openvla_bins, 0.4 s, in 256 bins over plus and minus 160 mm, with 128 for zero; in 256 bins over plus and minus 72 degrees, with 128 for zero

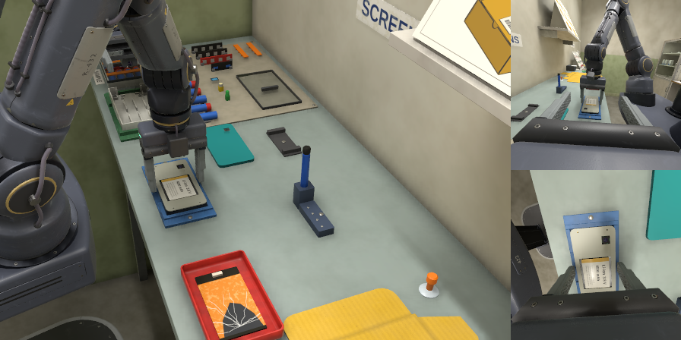R -146 17 1035, -1 82 57, 93 -20 31, 79. L -242 -220 1134, 37 54 -76, -93 20 -31, 94. Base. Camera 640, 1 -82 -58

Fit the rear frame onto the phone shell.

129 126 127 128 128 128 145 128 128 128 128 128 128 217 128 128 128
